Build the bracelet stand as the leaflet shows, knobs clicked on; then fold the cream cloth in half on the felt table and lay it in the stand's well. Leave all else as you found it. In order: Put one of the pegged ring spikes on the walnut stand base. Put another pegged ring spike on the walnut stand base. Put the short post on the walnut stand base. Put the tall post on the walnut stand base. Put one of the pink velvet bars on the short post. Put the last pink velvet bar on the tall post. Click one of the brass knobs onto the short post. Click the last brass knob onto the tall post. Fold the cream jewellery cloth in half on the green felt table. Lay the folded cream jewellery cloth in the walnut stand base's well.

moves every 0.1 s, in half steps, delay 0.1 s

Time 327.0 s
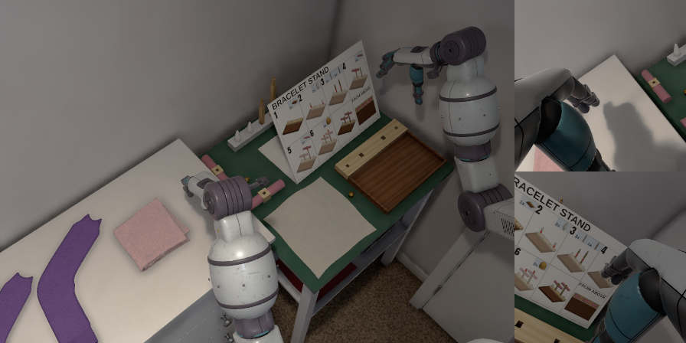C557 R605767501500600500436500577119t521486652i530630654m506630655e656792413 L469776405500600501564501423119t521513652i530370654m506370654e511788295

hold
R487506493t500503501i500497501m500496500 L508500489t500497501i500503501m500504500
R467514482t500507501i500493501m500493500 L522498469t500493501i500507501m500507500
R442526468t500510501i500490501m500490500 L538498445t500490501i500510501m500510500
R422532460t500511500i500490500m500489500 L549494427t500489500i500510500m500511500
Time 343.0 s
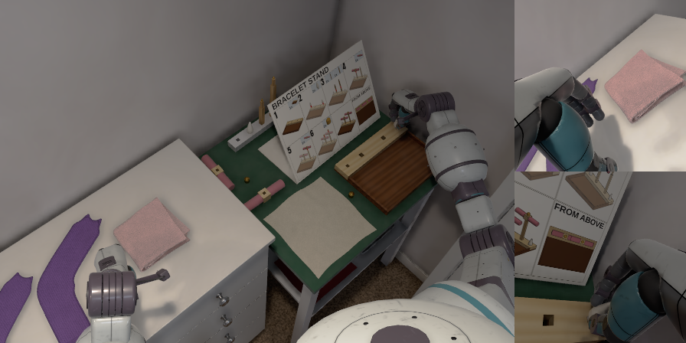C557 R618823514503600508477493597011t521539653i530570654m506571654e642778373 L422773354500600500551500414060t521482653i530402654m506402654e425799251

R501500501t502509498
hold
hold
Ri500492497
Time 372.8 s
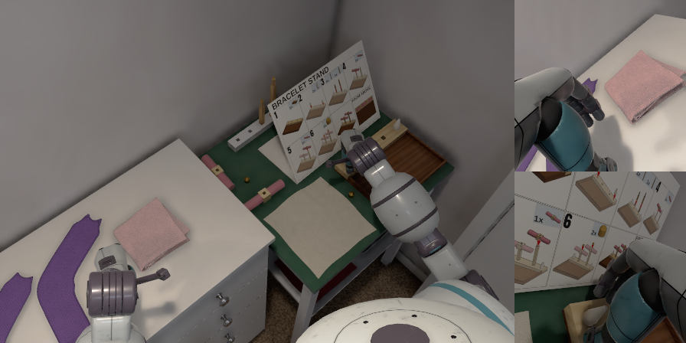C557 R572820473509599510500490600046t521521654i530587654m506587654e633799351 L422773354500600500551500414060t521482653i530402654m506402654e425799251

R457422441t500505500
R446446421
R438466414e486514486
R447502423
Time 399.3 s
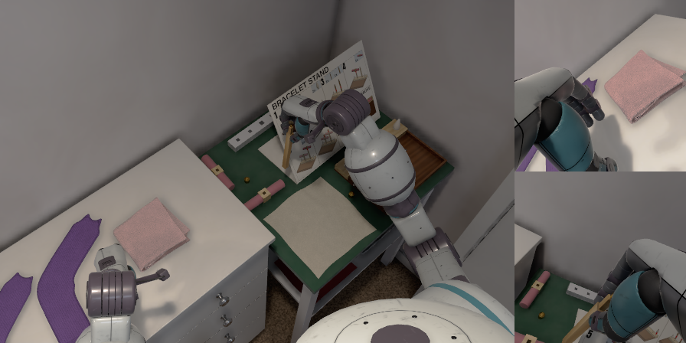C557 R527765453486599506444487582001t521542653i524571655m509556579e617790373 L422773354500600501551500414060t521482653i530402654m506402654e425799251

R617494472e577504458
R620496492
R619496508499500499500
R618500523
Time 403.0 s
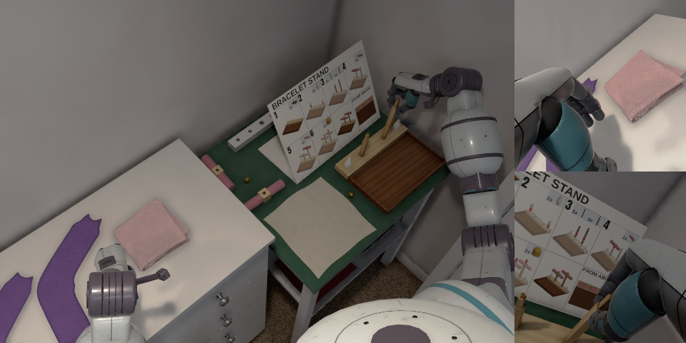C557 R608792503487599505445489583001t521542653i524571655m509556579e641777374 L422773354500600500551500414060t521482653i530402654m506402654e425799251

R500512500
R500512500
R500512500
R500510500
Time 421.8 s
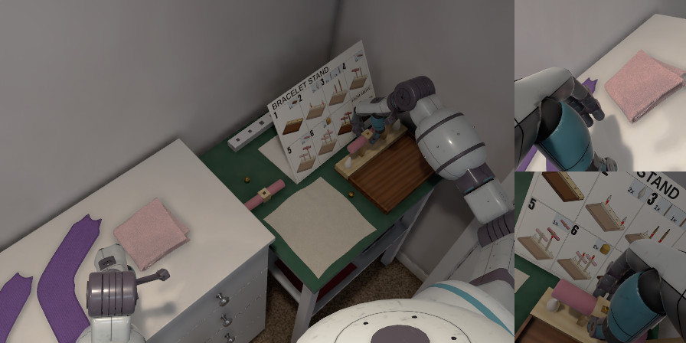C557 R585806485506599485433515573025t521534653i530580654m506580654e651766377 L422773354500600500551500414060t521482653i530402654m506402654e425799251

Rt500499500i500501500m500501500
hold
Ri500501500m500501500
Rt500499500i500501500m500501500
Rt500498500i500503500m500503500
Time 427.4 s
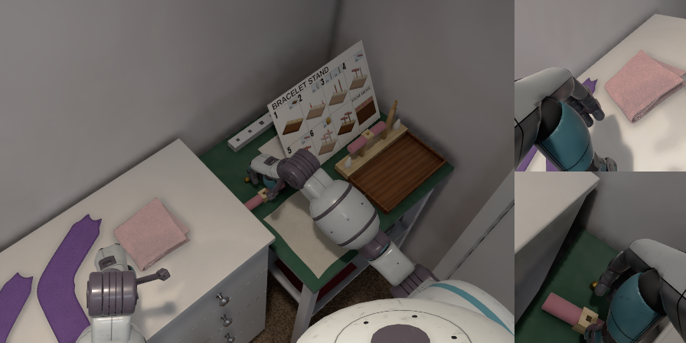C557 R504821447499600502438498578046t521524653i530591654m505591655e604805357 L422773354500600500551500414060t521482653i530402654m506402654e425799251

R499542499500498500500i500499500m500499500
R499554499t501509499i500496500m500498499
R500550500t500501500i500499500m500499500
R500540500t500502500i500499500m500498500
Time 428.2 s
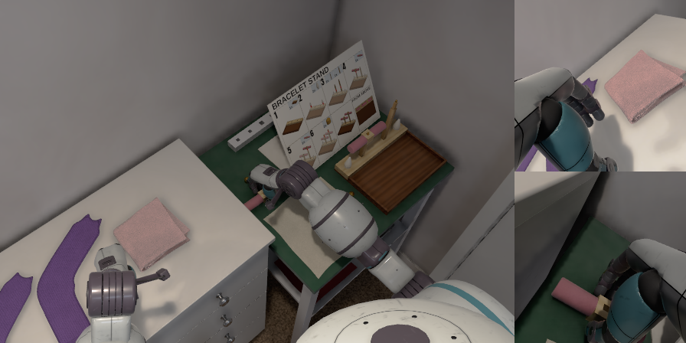C557 R504834447499600502437498578039t522529653i530588654m505587654e604807353 L422773354500600500551500414060t521482653i530402654m506402654e425799251

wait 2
Rt500503500i500498500m500497500
Rt500504500i500496500m500496500
Rm500496500
Rt500504500i500496500m500496500
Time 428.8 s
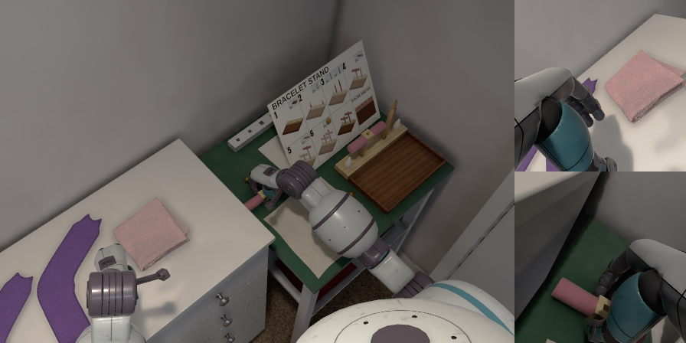C557 R504834447499600502437497578033t522531653i530585654m505584654e604807353 L422773354500600500551500414060t521482653i530402654m506402654e425799251

Ri500496500m500496500
Rt500503500i500496500m500496500
Rt500498500i500496500m500501500
Rt500505499i500498499m500499499
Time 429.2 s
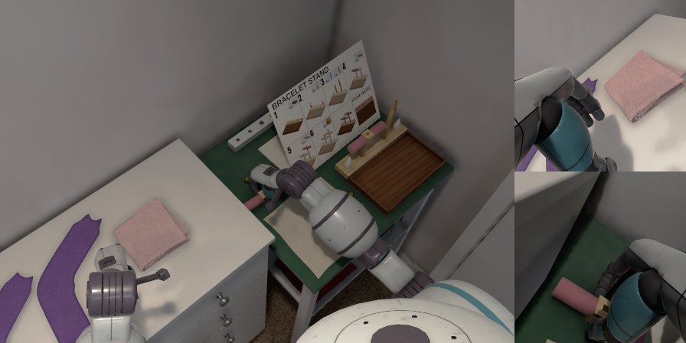C557 R504834447498600502437497578028t522533653i530581655m505581654e604807353 L422773354500600500551500414060t521482653i530402654m506402654e425799251

Rt501511498i500495499m500497499
Rt501517496i500493498m501495499
Ri500492498
Rt501515496i500490497m500494498
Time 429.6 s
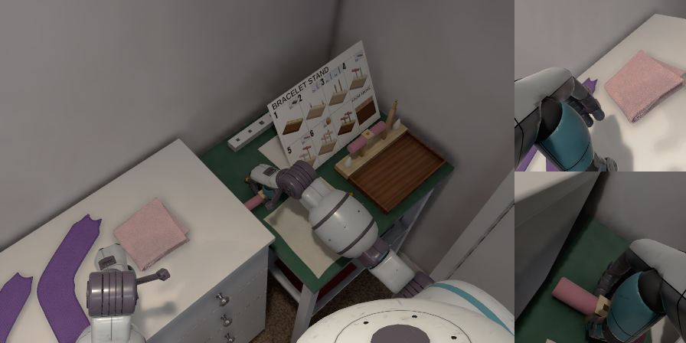C557 R504834447499600502437497578025t522536653i530581654m506581654e604807353 L422773354500600500551500414060t521482653i530402654m506402654e425799251

Rm500493498
hold
hold
R500474500
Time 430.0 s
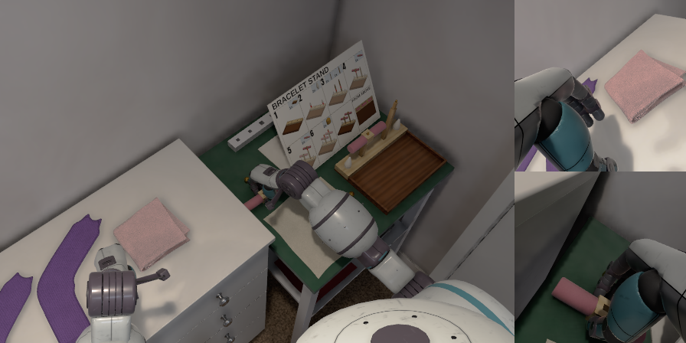C557 R504834447499600502437497578025t522535653i530581654m506581654e604807353 L422773354500600500551500414060t521482653i530402654m506402654e425799251

R500446500
R503414503
R509400503
R517390508
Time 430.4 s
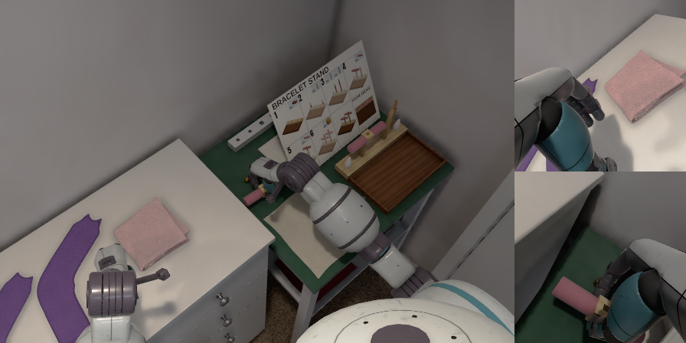C557 R504823447498600502437497578025t522535653i530581654m506581654e604806356 L422773354500600500551500414060t521482653i530402654m506402654e425799251

R524392513
R536394518
R547398524
R560408531
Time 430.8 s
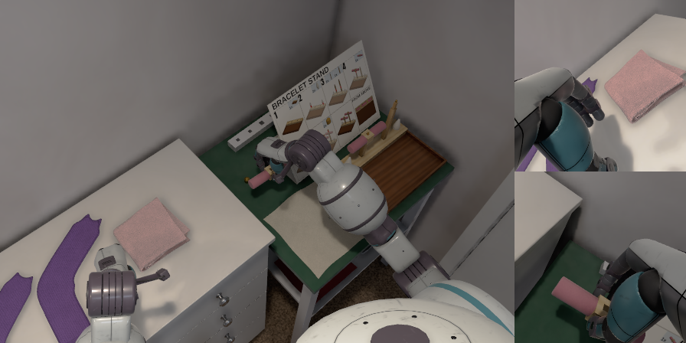C557 R511799451498600503437497578025t522535653i530581654m506581654e606799366 L422773354500600500551500414060t521482653i530402654m506402654e425799251

R570418538
R580430542
R585440545
R592454546e543470519
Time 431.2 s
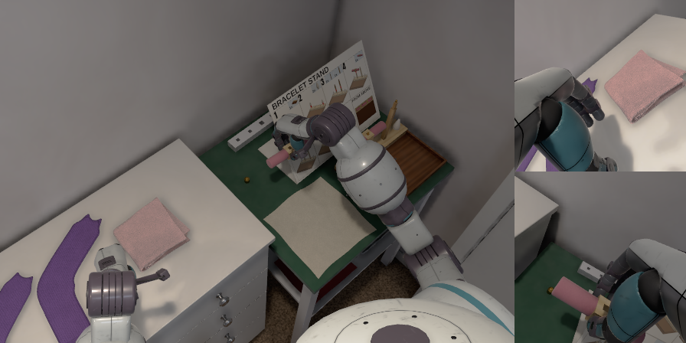C557 R526784459498600502437497578025t522535653i530581654m506581654e614791373 L422773354500600500551500414060t521482653i530402654m506402654e425799251

R595464549500498500500e544472515
R599472550e547472512
R601478552e550470509
R601484552499500499500e547472507
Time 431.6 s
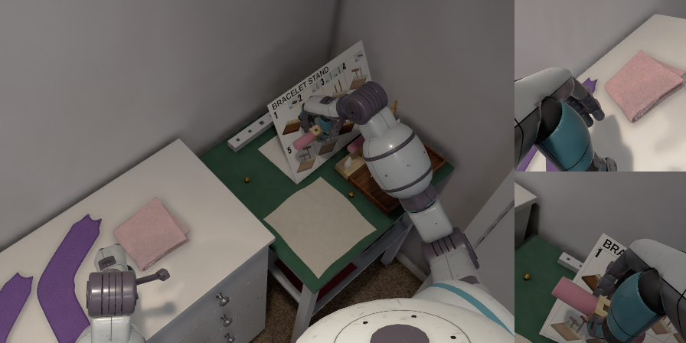C557 R543778468498600502436497577025t522535653i530581654m506581654e621787375 L422773354500600500551500414060t521482653i530402654m506402654e425799251

R601488552
R601490552
R601490552
R601488552
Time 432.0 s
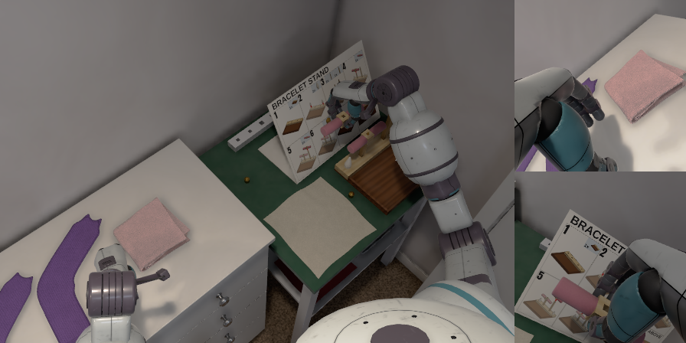C557 R563776479499600501436498577025t522535653i530581654m506581654e630781377 L422773354500600500551500414060t521482653i530402654m506402654e425799251

R601490552501498499500
R601490552
R602490553e524468513
R601488552
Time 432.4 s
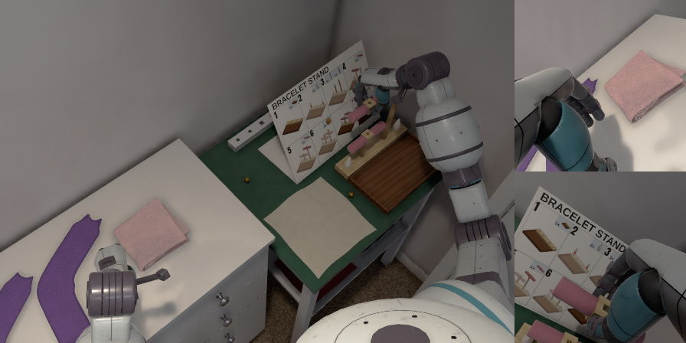C557 R586773491499600502435498576025t522535653i530581654m506581654e639773380 L422773354500600500551500414060t521482653i530402654m506402654e425799251

R597492550
R587500543500500500500
R570510535
R543522522
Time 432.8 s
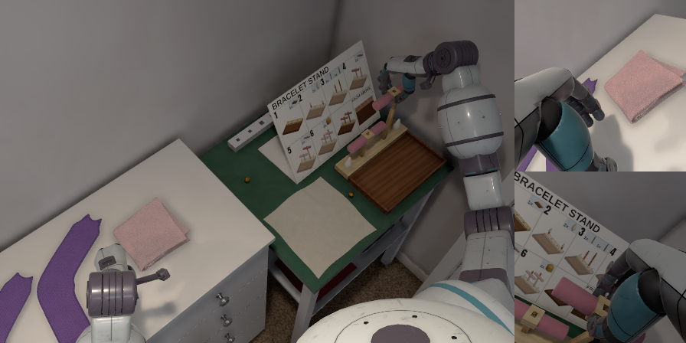C557 R604773500498600501435498576025t522535653i530581654m506581654e642766383 L422773354500600500551500414060t521482653i530402654m506402654e425799251

R518528510
R503524503501500499500
R500508500
hold
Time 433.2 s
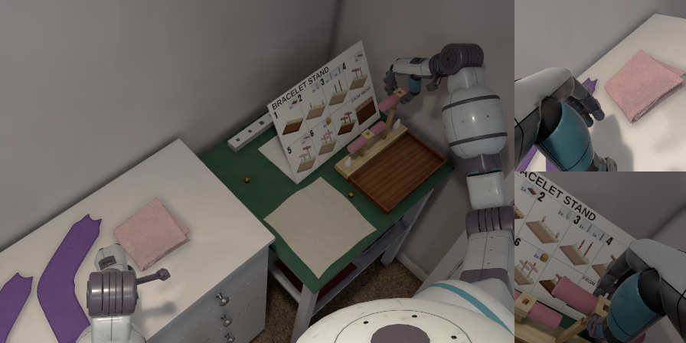C557 R606778502498600502435498576025t522535653i530581654m506581654e643767382 L422773354500600500551500414060t521482653i530402654m506402654e425799251

hold
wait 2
R499504501501498499500
R497508503501496499500
R499512501501496499500
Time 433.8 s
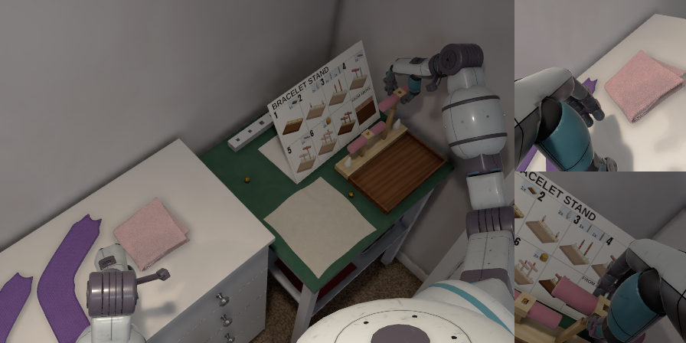C557 R606778502499600502434498575025t522535653i530581654m506581654e643767382 L422773354500600500551500414060t521482653i530402654m506402654e425799251

R500510500
R500512500
R500510500
R500512500
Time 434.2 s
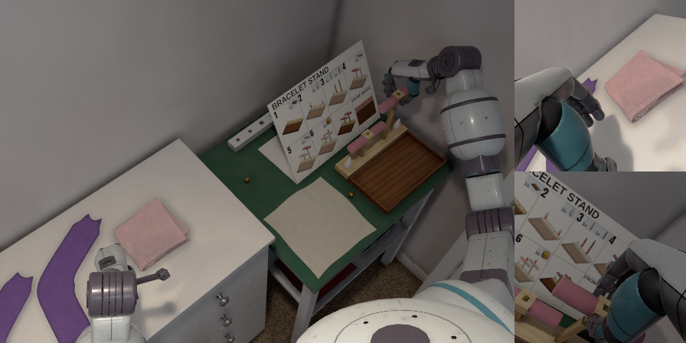C557 R606780502499600503433497575025t522535653i530581654m506581654e642768381 L422773354500600500551500414060t521482653i530402654m506402654e425799251

R500512500
R500512500
R500510500
R500510500
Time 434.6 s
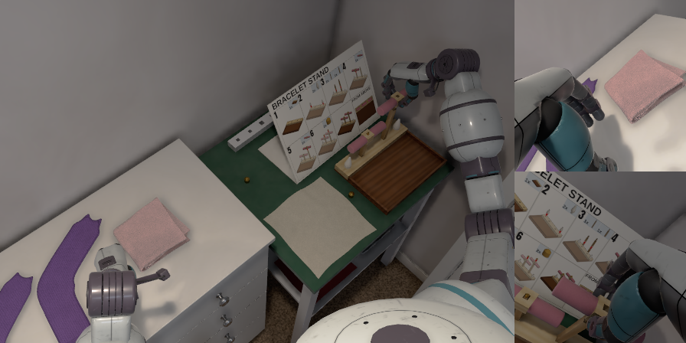C557 R606783502499600503433498575025t522535653i530581654m506581654e642769381 L422773354500600500551500414060t521482653i530402654m506402654e425799251

R500512500
R500512500
R501512501
R500512500
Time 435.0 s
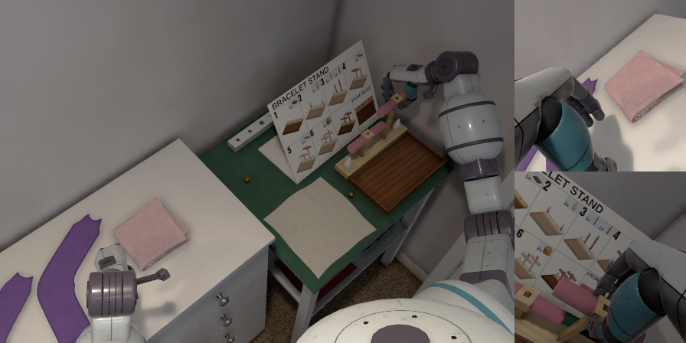C557 R606785502499600503433498575025t522535653i530581654m506581654e642770380 L422773354500600500551500414060t521482653i530402654m506402654e425799251

R500512500
R500510500
R500510500
R500510500
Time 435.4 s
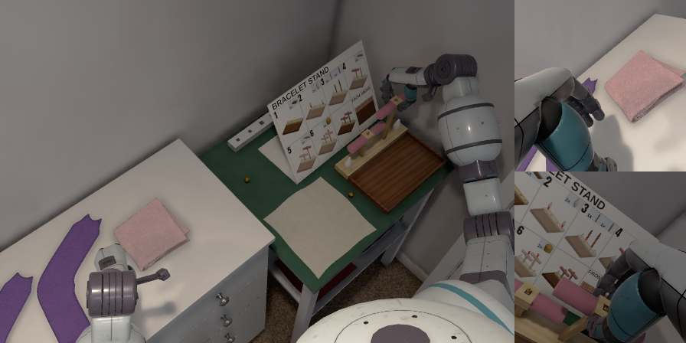C557 R606787502499600503433498575025t522535653i530581654m506581654e642770379 L422773354500600500551500414060t521482653i530402654m506402654e425799251

R500510500t502515496i499491498m500493497
R500506500
hold
hold
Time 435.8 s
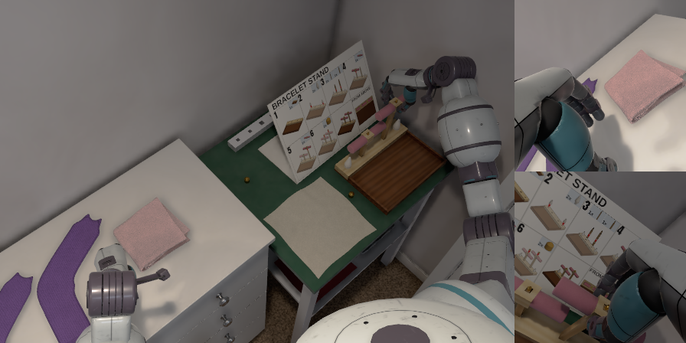C557 R606789502499600503433497575025t523535653i529581654m505580654e642771379 L422773354500600500551500414060t521482653i530402654m506402654e425799251

Rt500508498i500495499m500497499
R500502500t499500500i501500500m500500501
Rt500499500i500501500m500501500
hold
Rt500499500i500501500m500501500
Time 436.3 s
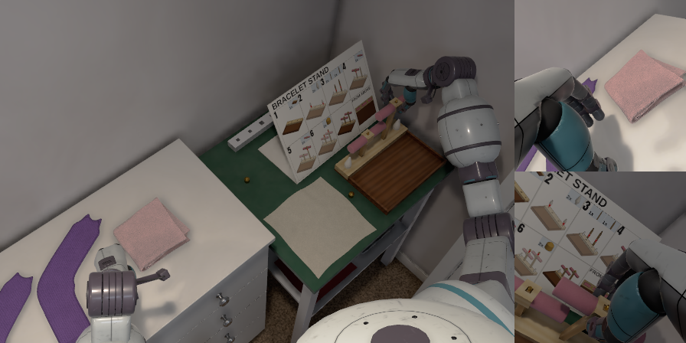C557 R606789502499600503433498575028t522533653i530582655m505581654e642771379 L422773354500600500551500414060t521482653i530402654m506402654e425799251

Ri500501500m500502500
Rt500495500i500505500m500506500
Rt500493500i500506500m500507500
Rt499495500
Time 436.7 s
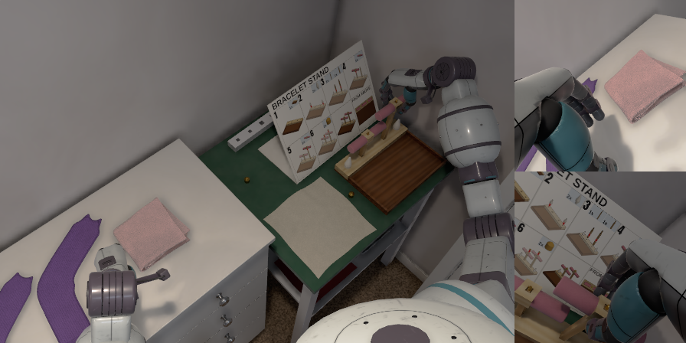C557 R606789502499600503433498575037t522529653i530587655m505587654e642771379 L422773354500600500551500414060t521482653i530402654m506402654e425799251

hold
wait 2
R500486500
R500462500
R499430499
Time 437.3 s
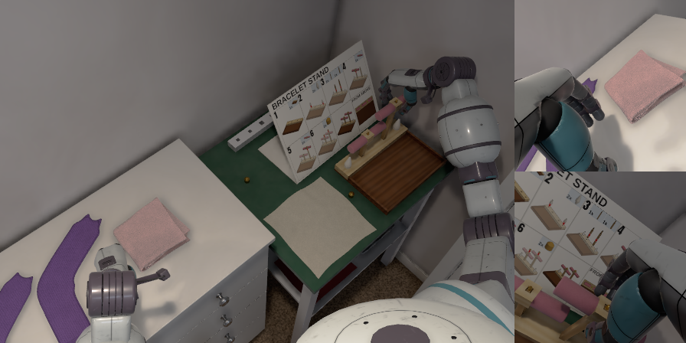C557 R606787502499600503433498575041t522527653i530589655m505589655e642770380 L422773354500600500551500414060t521482653i530402654m506402654e425799251

R497408494
R489404477500498500500e506478514
R471420452500496500500
R457460430499492501500
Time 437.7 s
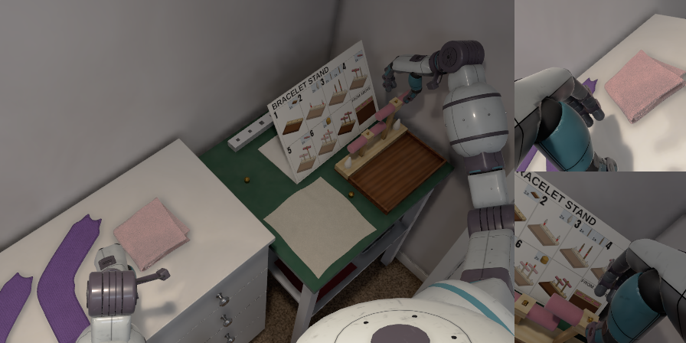C557 R604770499499600503433497574042t521527653i530589655m505589655e644766382 L422773354500600500551500414060t521482653i530402654m506402654e425799251

R448504418499488501500
R448542416499486501500
R448564416499486501500
R450568417496486501500
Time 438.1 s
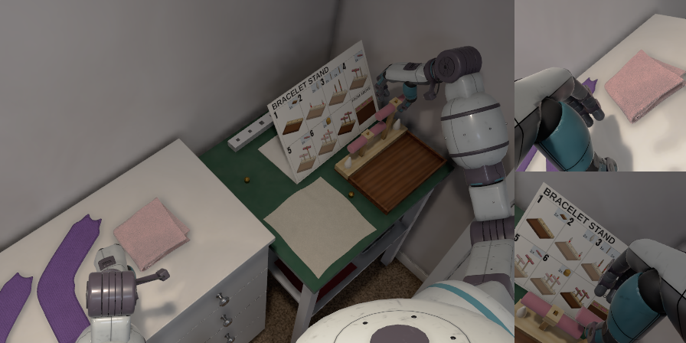C557 R595771483499600504427497569042t521527653i530589655m505589655e646775372 L422773354500600500551500414060t521482653i530402654m506402654e425799251

R448568418496488501500
R450568420497488500500e495554439
R450570420499488501500e492554436
R453574423499486501500e492550436
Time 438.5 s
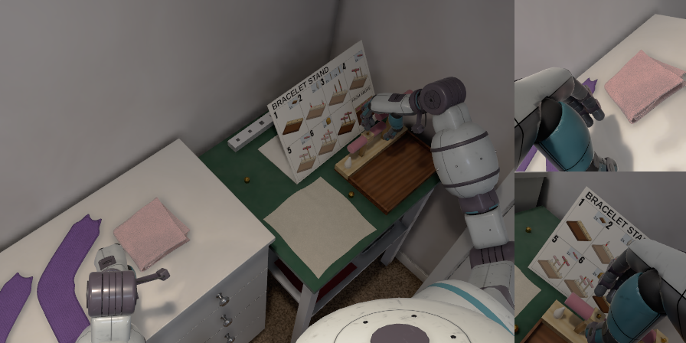C557 R585785466499600503422497562042t521527653i530589655m505589655e646786360 L422773354500600500551500414060t521482653i530402654m506402654e425799251

R457580430497486500500
R463590441497490500500
R471598452
R479600465499498501500
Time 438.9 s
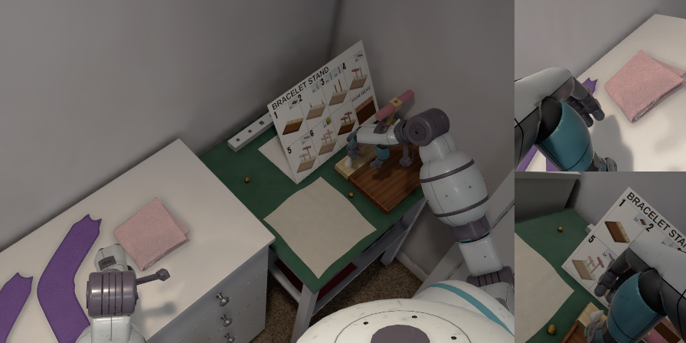C557 R577799454498600502417497556042t521527653i530589655m505589655e646793350 L422773354500600500551500414060t521482653i530402654m506402654e425799251

R487590479e484532453
R494574492e484524465
R497558497e489516477
R500536500e496508487
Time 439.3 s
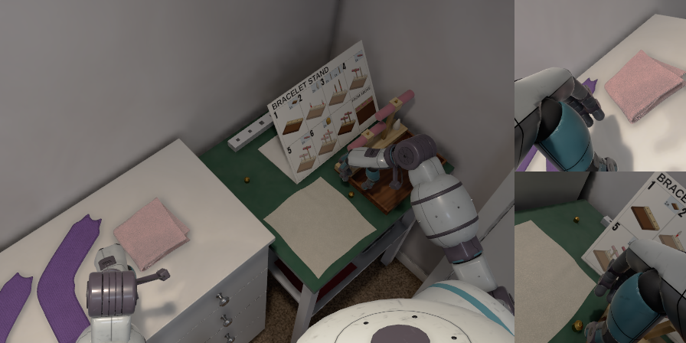C557 R574818449497600502417497556042t521527653i530589655m505589655e643800339 L422773354500600500551500414060t521482653i530402654m506402654e425799251

hold
R500502500
hold
hold
